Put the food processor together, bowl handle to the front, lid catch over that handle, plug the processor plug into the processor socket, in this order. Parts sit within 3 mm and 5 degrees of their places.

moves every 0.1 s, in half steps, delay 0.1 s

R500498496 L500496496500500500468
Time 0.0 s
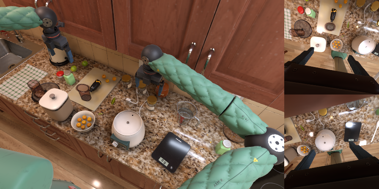C552 R516668391500600500590500457110e604628301 L404653429500600500590500457110e295579364

R496508486 L491500489
R489522472 L475508479
R482532460 L450522463503502497500
R479534455 L425534451505502491500
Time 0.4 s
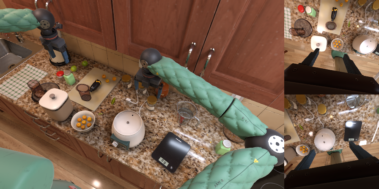C552 R515672388500600500590500457110e604629300 L400654427500600500590500457078e292581363

R485528463 L422536450506504489500
R497520475 L438532460507508486500
R511516480 L454528471507510486500
R530524475 L468524477506510489500
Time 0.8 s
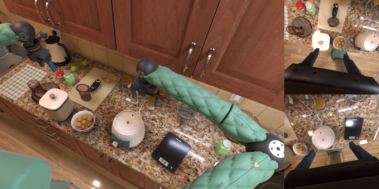C552 R512677381501600500590500457110e606632298 L385662418511599505588493452078e271606354

R550534466e525524458 L476520480506508489500
R561540459e532526444 L481516482506508489500
R565542455e530530440 L484514483507508490500
R567546454500502500500e530530436 L483514486507508490500e500650515
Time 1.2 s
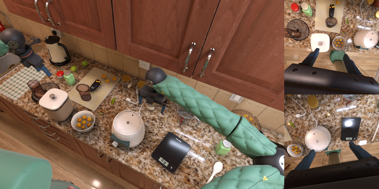C552 R522685374500600500590500457110e612637288 L380667415520598508583487446078e261639353

R571548459 L482516489507510490500e509634505
R584554462500504500500 L479520488509512487500e510628489
R599560461500506500460 L479524488512514483500e513630474
R605558470502508499460 L477536488518520481500e512632453
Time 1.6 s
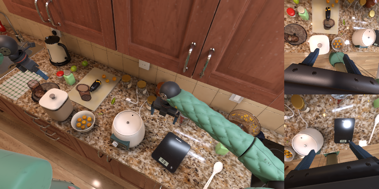C552 R539697366500600500589500455110e619643270 L376671413530594513577483439078e263677353

R614556479502510499460 L474548492523526478500e507628429
R618552493500510500500 L480558505525528482500e502594427
R623546505500510500473 L490566518524532491500e505562447
R627542514499508498500 L509568533518536510500
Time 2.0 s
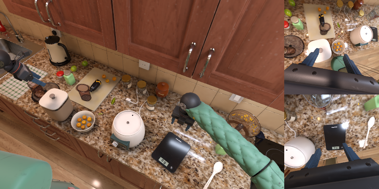C552 R563709363499600500586501449062e623649252 L372682413547586520561485423078e265705340

R627536519499508498500 L525566546510536526500
R615530520502508499500 L530546541503526530500
R601522520502506499500 L527528530497518528500
R588516515501506497500 L520516519497514523500
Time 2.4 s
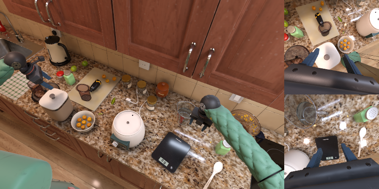C552 R591717368499600500582501443062e623654245 L377696423534593514542498409078e262688346

R573510511501506497500e500502509 L512508512498510519500
R559508508e500498513 L506504508497506512500
R552504509500502500500 L505502506498504510500
R554508513500504500500 L506506508498506510500e508306527
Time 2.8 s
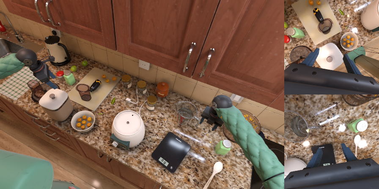C552 R604720370500600500581500441062e624653244 L380698426525596510537500407078e261669352

R564510515502504499500 L508502512498506510500e528292531
R580514516502506499500 L514506516497506512500e550288543
R590514518500506500500 L519504518496508515500e571316555
R600516521500506500500 L528508522494508516500
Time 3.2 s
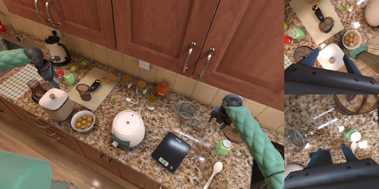C552 R619722373500600500578500438062e623654246 L382700430517598507532501405078e265631358

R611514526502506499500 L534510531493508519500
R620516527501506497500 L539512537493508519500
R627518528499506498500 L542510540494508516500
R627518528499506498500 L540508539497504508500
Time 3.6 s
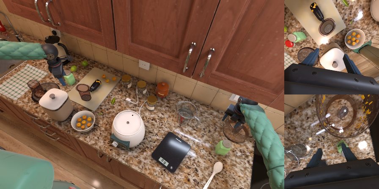C552 R647728380499600499575500434062e622657256 L391703439502600501526500403078e290601375

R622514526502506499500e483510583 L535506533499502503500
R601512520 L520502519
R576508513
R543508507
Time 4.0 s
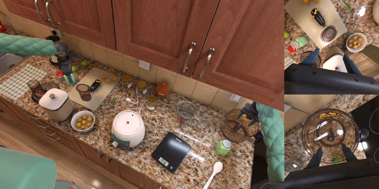C552 R670732385499600500574501432062e620659268 L397705444500600500525500403078e298598380

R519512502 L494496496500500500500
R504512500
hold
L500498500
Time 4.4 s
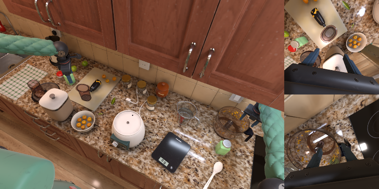C552 R673734385499600500574500432062e619660270 L397705444500600500525500403078e298598381

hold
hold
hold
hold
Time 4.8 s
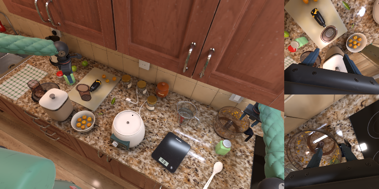C552 R673735385500600500574500432062e619660270 L397705444500600500525500403078e298598381

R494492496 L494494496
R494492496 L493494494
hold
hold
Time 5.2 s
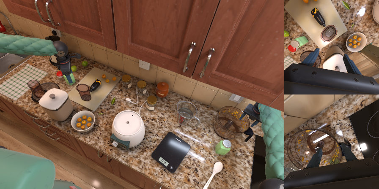C552 R673734385500600500574500432062e619660270 L397704443500600500525500403078e297598380

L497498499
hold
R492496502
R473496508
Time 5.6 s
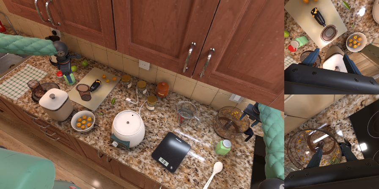C552 R672734385500600500574500432062e619660270 L397704443500600500525500403078e297598380

R453494517499500498500
R436494523
R433504526
R447528520
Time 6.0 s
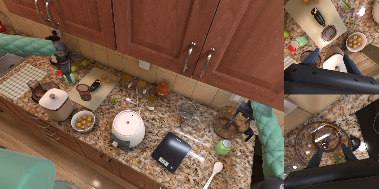C552 R661734390501600500574499432062e619660270 L396704443500600500525500403078e297598380

R464552512
R484572503
R496576500
R499564498
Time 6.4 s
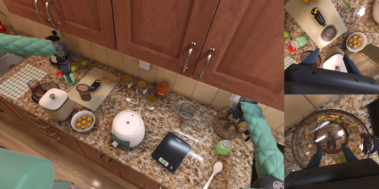C552 R656747392500600499574499432062e618664272 L396704443500600500525500403078e297598380

R498548496
R498532496
R498518496
R497504499
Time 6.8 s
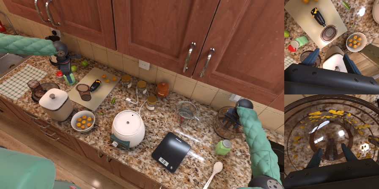C552 R656757392500600500574500432062e617670274 L396704443500600500525500403078e297598380

hold
R499496498500500500460
R499498498500500500460
R499498498500500500460
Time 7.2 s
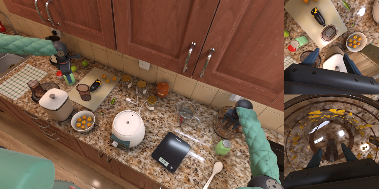C552 R656757392500600500574499432061e617670274 L396704443500600500525500403078e297598380

R499496498500500500460
R498496496500500500490
R498496496500500500490
R499496498500500500490
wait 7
